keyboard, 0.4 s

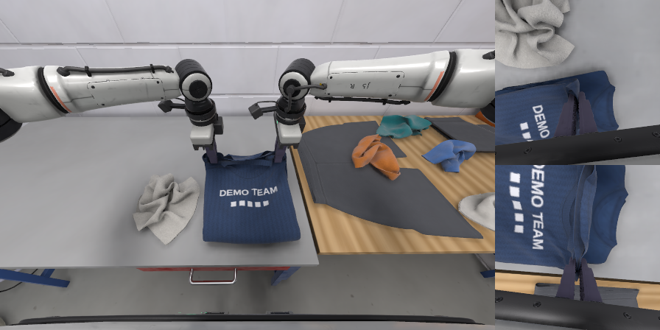R 100 388 385, 0 99 14, -2 -14 99, 9. L -110 388 381, -1 99 14, -2 -14 99, 6. Base. Head 0 48. Camera 1328, 0 74 67, 100 0 0

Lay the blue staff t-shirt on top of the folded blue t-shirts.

R> a1 f33 w34 k1 x3 L> a1 f35 w34 k1 x1
